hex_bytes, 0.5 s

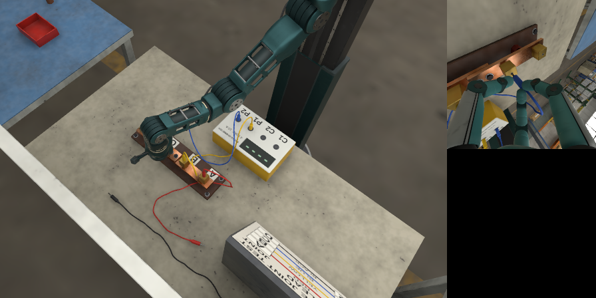R -180 1096 609, -8 76 65, -4 -65 75, 14, tips 0 -25 152, 9 5 150, -9 5 150. Base. Camera 1228, 3 89 46, 100 -4 0

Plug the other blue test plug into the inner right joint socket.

7F57BF842800800800FFF800800800800800800800800800800800800
